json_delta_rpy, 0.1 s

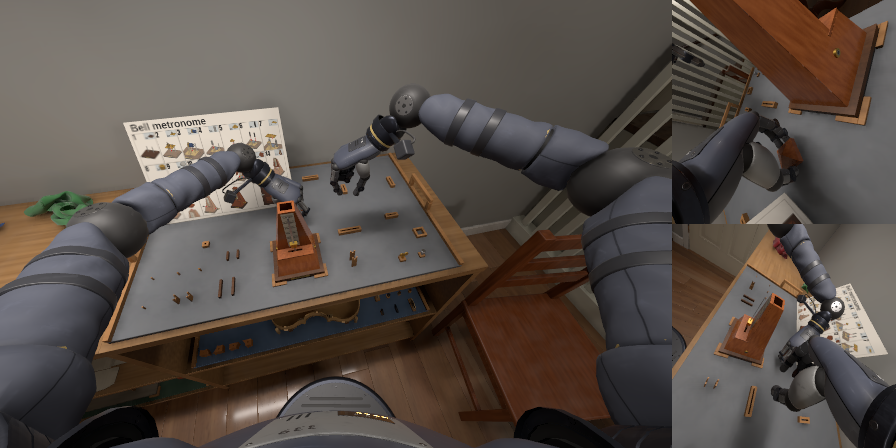R 554 -28 1027, 0 0 -100, 4 100 0, 13, tips 15 27 124, 15 66 125, 6 43 74, -10 40 66, -22 39 60. L 628 132 871, 24 -12 -96, 43 90 -1, 35, tips 15 -20 124, 24 -70 125, 7 -70 125, -10 -43 56, -22 -42 51. Base. Head 0 50. Camera 127 0 1411, 64 0 -77, 0 -100 0

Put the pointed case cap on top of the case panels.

{"right": {"grip": 0.14}, "left": {"position": {"x": -2.8, "y": 0.0, "z": 10.8}, "rotation": {"roll": 0.0, "pitch": 0.0, "yaw": 1.5}, "grip": 0.21}}
